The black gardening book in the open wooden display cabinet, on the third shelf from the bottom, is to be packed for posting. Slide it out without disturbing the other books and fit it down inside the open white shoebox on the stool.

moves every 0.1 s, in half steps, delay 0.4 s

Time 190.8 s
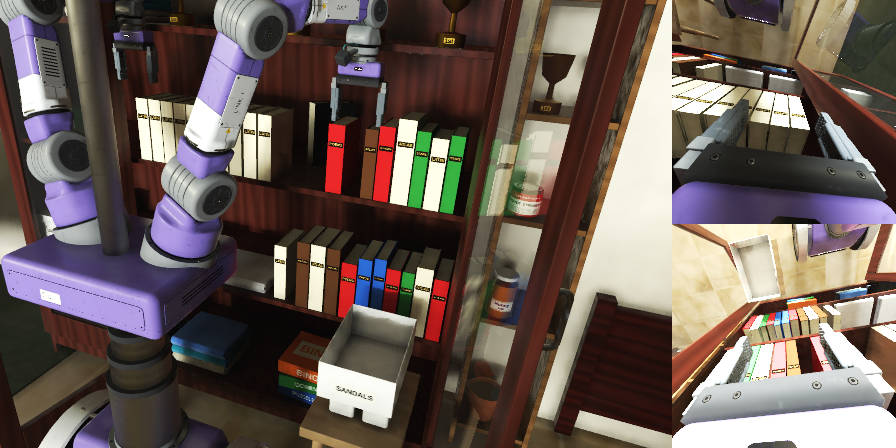C524 R518553516500600500406500533094e468504461 L366548591500600500406500533094e340504522

hold
R500502500498498499500
R500506500496492495500
R497512501490482493500
R497516501484472487500
R498522504478460481500
R498522508473446474500
R499518515467436469500
R499512522463426464500
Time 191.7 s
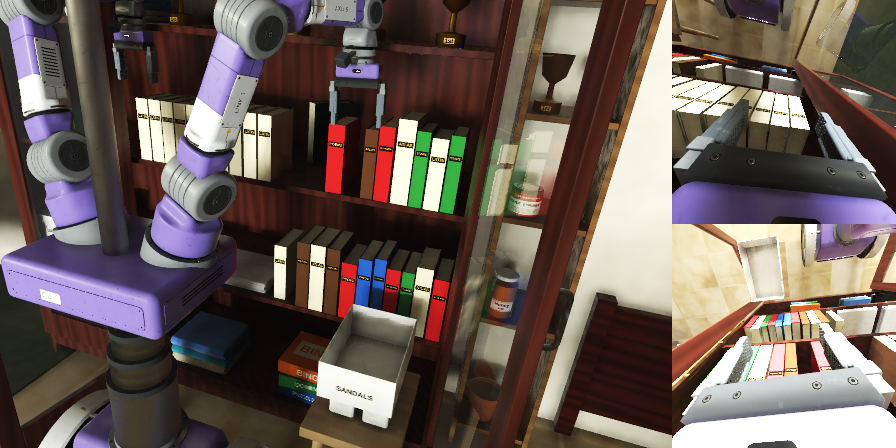C524 R518555516504600495403505524094e468504462 L366548591500600500406500533094e340504522

R499504536463418459500
R496494550460412456500
R486484563459410453500
R475476575460410451500
R462472584463412451500
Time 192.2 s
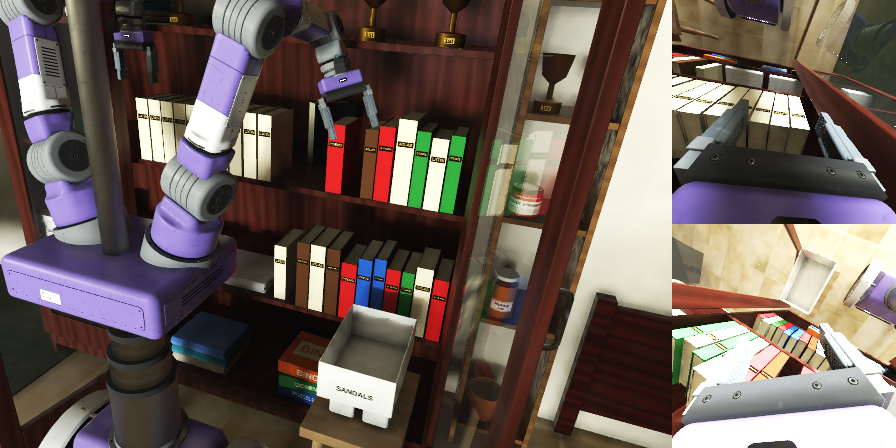C524 R518560520540589479413530462094e467503463 L366548591500600500406500533094e340504522

R447470585466416450500
R437472579469422452500
R431474569474432456500
R434478555480444462500
R443484542487458470500
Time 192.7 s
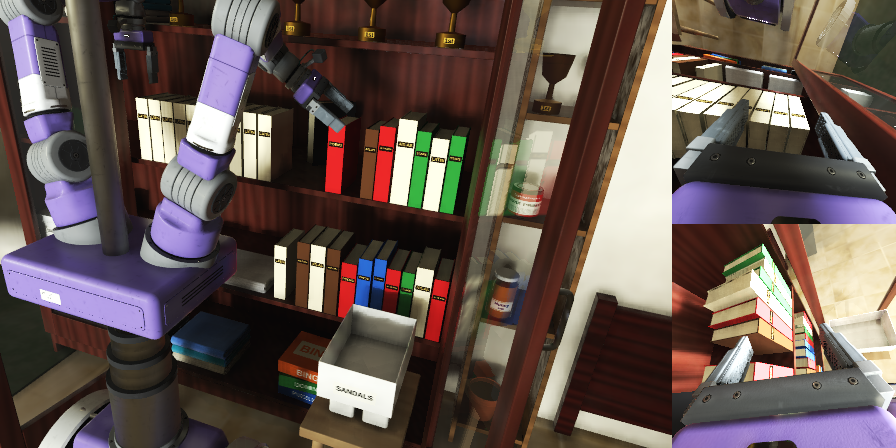C524 R511554539583556506489527404094e465503464 L366548591500600500406500533094e340504522

R460490528491472479500
R478496515495484488500
R493500505
hold
hold
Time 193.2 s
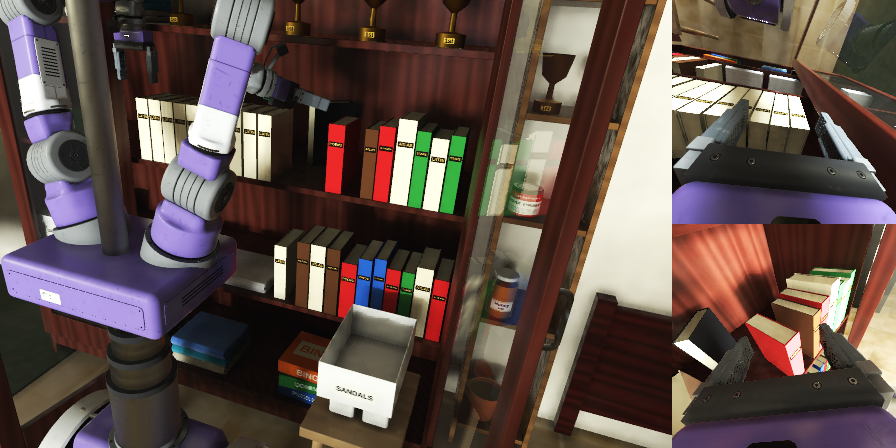C524 R494548555585529543545501411094e464502464 L366548591500600500406500533094e340504522

R500504516
R502508535500498500500
R503512558502496501500
R503516574502494501500
R503518588502494501500
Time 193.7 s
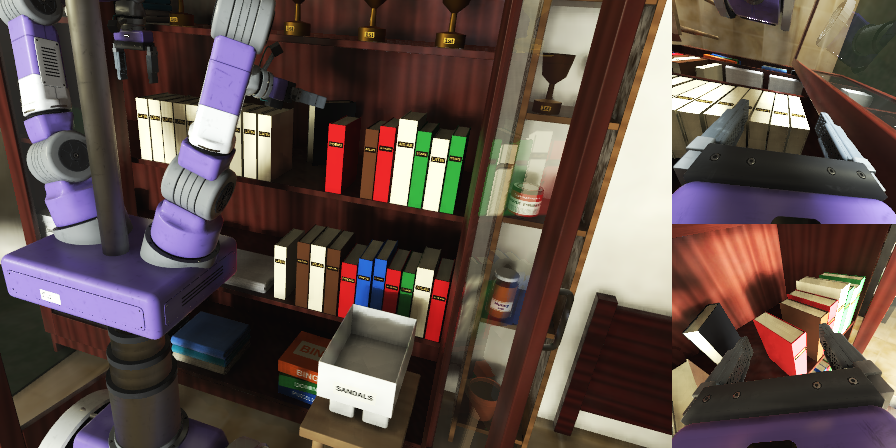C524 R493548557584527547549498413094e464502464 L366548591500600500406500533094e340504522

R502518597502494501500
R501514603503496499500
R500510602503496499500
R498506597
R497502589504498502500
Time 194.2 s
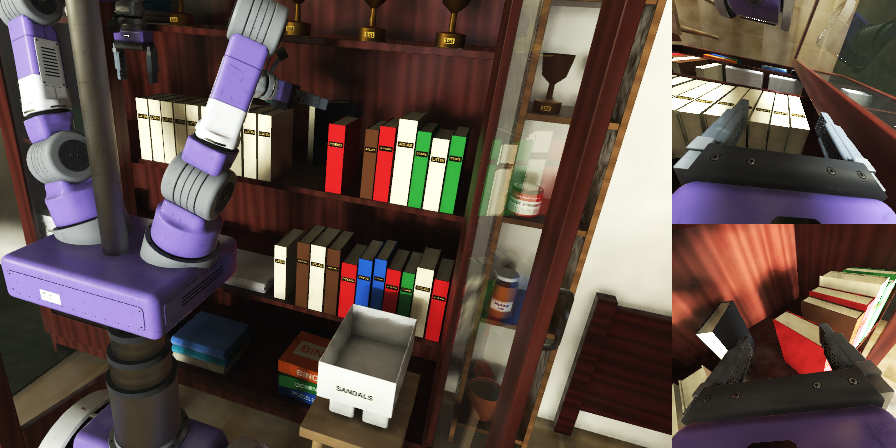C524 R494552576582527550552499415094e467504480 L366548591500600500406500533094e340504522

R498500572
R498498551502498501500
R499498527
hold
R500500500
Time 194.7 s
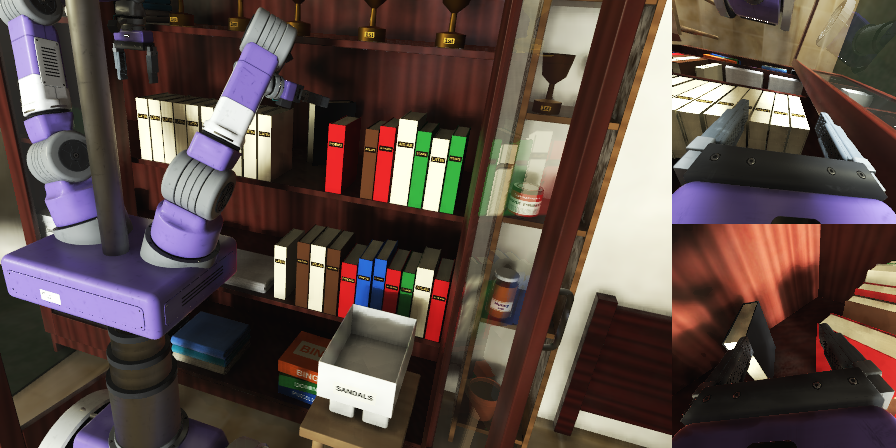C524 R494554602581527552554501416094e469512503 L366548591500600500406500533094e340504522

hold
R499500502
R500500516500498500500
R503502533502498501500
R506504553502498501500
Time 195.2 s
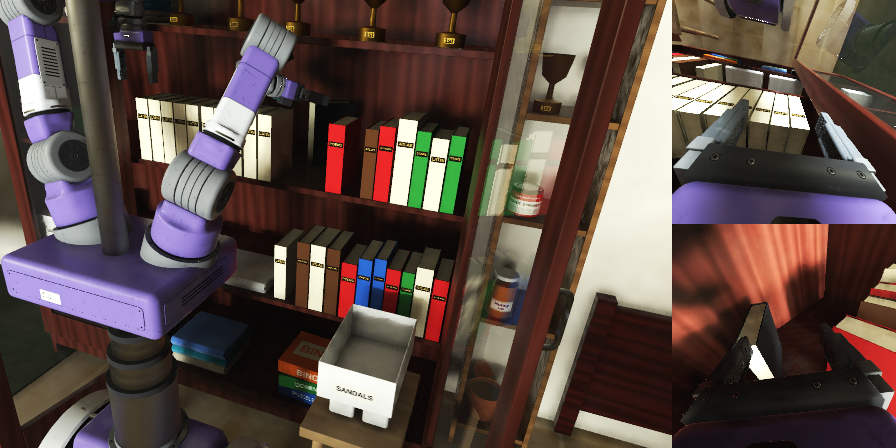C524 R494554607581527553554502416094e469514508 L366548591500600500406500533094e340504522

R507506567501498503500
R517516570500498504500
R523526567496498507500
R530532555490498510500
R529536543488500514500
